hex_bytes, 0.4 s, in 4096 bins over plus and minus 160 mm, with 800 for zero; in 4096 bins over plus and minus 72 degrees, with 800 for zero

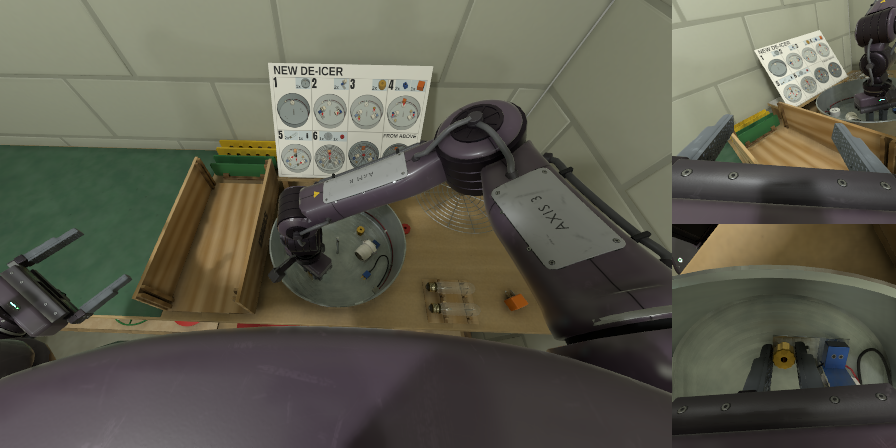R -64 651 239, 0 100 0, -78 0 63, 24. L -424 415 176, 60 7 80, 74 34 -58, 110. Base. Camera 682, 0 86 51, 100 0 0

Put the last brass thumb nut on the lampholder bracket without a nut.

8027FF80B806801B2CD69800800800800800800000800800800
